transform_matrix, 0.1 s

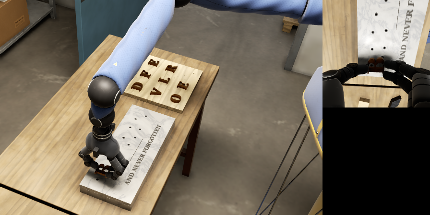R 838 63 68, 0 0 -100, -94 35 0, 34, tips 0 -30 159, 15 27 160, -15 28 161. Base. Camera 715 916 1182, -4 -73 -69, -100 -2 8
matrix: -0.349 -0.937 0.004 0.838 -0.937 0.349 -0.001 0.063 0.000 -0.005 -1.000 0.068; gripper: 0.034; thumb: 0.000 -0.030 0.159; index: 0.015 0.027 0.160; middle: -0.015 0.028 0.161
base: 0.000 0.000 0.000

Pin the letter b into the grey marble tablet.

matrix: -0.357 -0.934 0.003 0.837 -0.934 0.357 0.000 0.065 -0.001 -0.003 -1.000 0.063; gripper: 0.020; thumb: 0.000 -0.023 0.155; index: 0.015 0.020 0.158; middle: -0.015 0.021 0.159
